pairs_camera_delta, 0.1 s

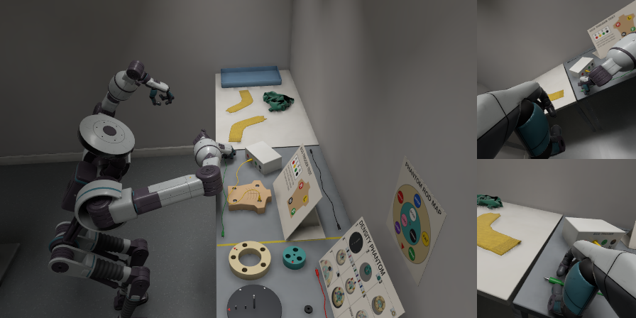R -80 -8 2328, 4 53 85, 100 -5 -2, 9, tips 25 38 132, 26 79 135, 9 54 93. L -437 -315 2201, 4 81 59, -97 17 -18, 9, tips 24 -37 133, 26 -79 135, 8 -54 93. Base. Camera 1357, -3 -81 -59

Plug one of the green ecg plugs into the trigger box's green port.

R: position x=+1 y=+3 z=+3 rotation rx=-0.1 ry=+0.1 rz=+0.0 grip=-1 thumb thumb_x=-1 thumb_y=+1 thumb_z=+1 index index_x=+0 index_y=-4 index_z=+0 middle middle_x=+0 middle_y=+0 middle_z=+0 | L: position x=+1 y=+0 z=+1 | base forward=+0 left=+0 turn_left=+0.0
